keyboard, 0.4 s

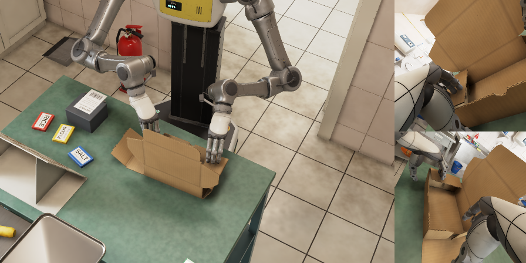R -105 1419 1239, 0 100 0, 50 0 -87, 69, tips 9 -7 134, 16 110 135, 7 47 81, -11 43 71. L 124 1469 1180, -5 94 -32, 15 33 93, 80, tips 11 -3 134, 25 -99 135, 7 -100 135, -11 -99 131. Base. Camera 2362, 4 75 66, 100 -5 0

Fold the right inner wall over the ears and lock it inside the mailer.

R> a4 f1 w1 e1 thumb 1 4 1 index 0 -2 1 L> x15
